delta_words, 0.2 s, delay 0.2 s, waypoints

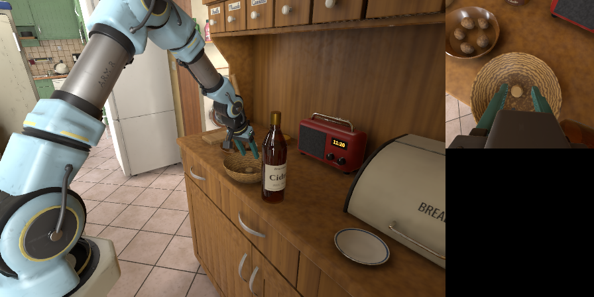R 79 389 836, 29 86 41, 81 0 -59, 44. Camera 476, -2 40 92, 100 5 0

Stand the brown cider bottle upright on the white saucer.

R up 100 near 10 ccw 2 open 7
